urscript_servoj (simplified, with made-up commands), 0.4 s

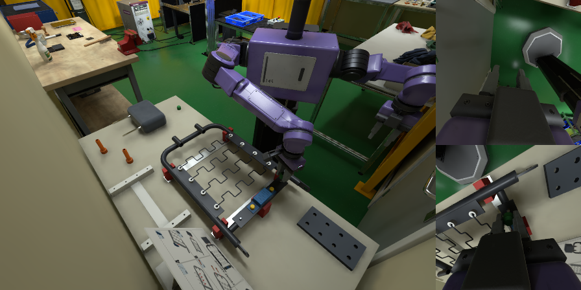R joints 104 1 66 76 -45 -85 -41, 494 67 126, 0 0 -100, 72 70 0, 23. L joints 147 96 52 134 -28 -137 63, 341 350 251, 0 0 -100, -50 -87 0, 40. Torso joints 755. Base. Camera 979 -17 750, -65 -22 -73, -31 95 -2
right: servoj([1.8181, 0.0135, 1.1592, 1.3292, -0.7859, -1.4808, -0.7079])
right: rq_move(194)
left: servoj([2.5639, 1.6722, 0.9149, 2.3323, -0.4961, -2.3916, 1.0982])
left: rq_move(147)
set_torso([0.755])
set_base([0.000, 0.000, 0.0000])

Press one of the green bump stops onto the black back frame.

right: servoj([1.7926, 0.0052, 1.1411, 1.3217, -0.8126, -1.4491, -0.7174])
right: rq_move(254)
